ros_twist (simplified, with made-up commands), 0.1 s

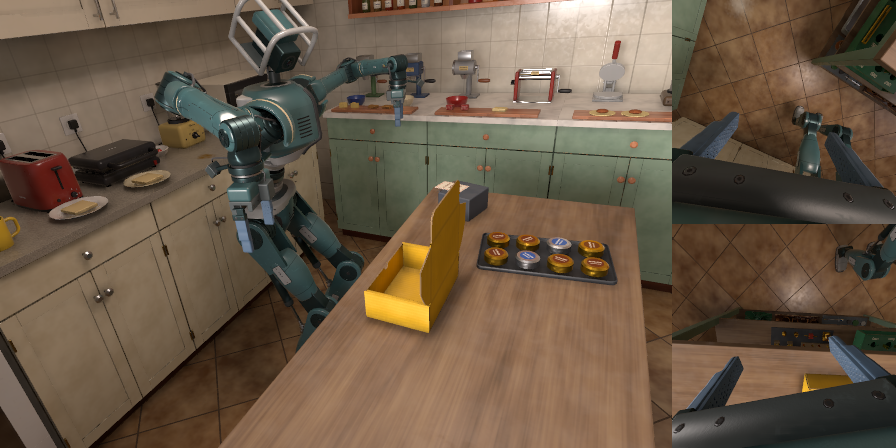R 196 -668 1097, 0 0 -100, 0 100 0, 110. L 398 320 1069, 0 0 -100, 0 -100 0, 110. Base. Camera 565 -1417 1512, -23 86 -45, 97 21 -10

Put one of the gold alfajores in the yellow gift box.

right_twist: {linear: {x: 0.000, y: 0.000, z: 0.000}, angular: {x: 0.00, y: 0.00, z: 0.00}}
right_gripper: {position: 0.110}
left_twist: {linear: {x: 0.000, y: 0.000, z: 0.000}, angular: {x: 0.00, y: 0.00, z: 0.00}}
left_gripper: {position: 0.110}
cmd_vel: {linear: {x: 0.118, y: -0.096}, angular: {z: -0.43}}
